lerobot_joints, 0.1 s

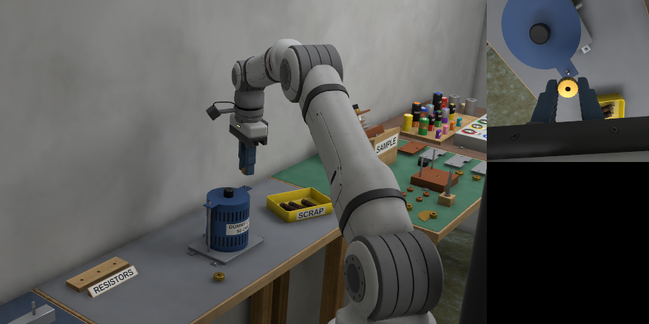R joints 48 55 56 0 69 -99, 539 -524 986, 0 0 -100, 78 -63 0, 24. Torso joints 541. Camera -109 852 1603, 40 -84 -37, -90 -44 4
{"j1.pos": 47.5, "j2.pos": 55.4, "j3.pos": 55.7, "j4.pos": -0.3, "j5.pos": 68.9, "j6.pos": -98.7, "grip.pos": 21, "t1.pos": 541.1}

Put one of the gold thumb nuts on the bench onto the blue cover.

{"j1.pos": 47.4, "j2.pos": 56.6, "j3.pos": 56.6, "j4.pos": -0.3, "j5.pos": 66.7, "j6.pos": -101.5, "grip.pos": 12, "t1.pos": 541.2}
